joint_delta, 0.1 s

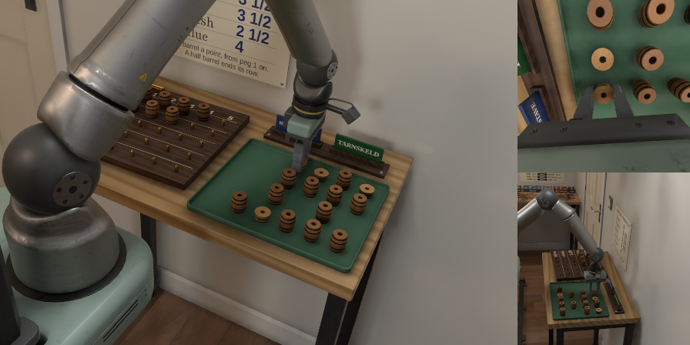R joints 22 40 4 102 -4 38 -108, 536 -169 890, 0 0 -100, -100 -5 0, 29. Torso joints 557. Base. Camera -352 -443 1526, 75 31 -59, 44 -89 9

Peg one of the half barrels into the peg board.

R490470493501511529496471 T501 B500500500
